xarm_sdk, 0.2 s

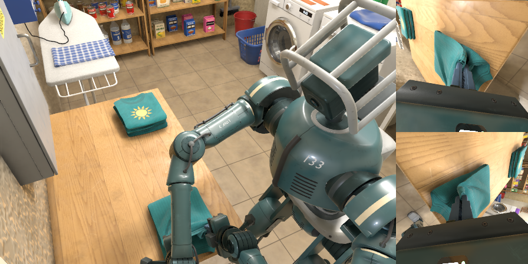R 445 -58 56, -11 -70 -71, -1 -71 70, 3. L 323 -60 56, 9 -70 -70, -1 71 -71, 3. Base. Camera 553 381 928, -30 -67 -68, -91 40 0
right.set_servo_cartesian([444.6, -58.2, 56.3, 135.1, 4.1, -4.8])
right.set_gripper_position(27)
left.set_servo_cartesian([323.2, -60.2, 56.2, -134.8, 3.2, -175.7])
left.set_gripper_position(25)
base.move(0.0, 0.0, 0.0)

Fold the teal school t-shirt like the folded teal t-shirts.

right.set_servo_cartesian([444.6, -58.4, 56.5, 135.0, 4.1, -4.8])
right.set_gripper_position(13)
left.set_servo_cartesian([323.7, -61.4, 56.1, -134.7, 3.2, -175.8])
left.set_gripper_position(4)
base.move(0.0, 0.1, 0.0)
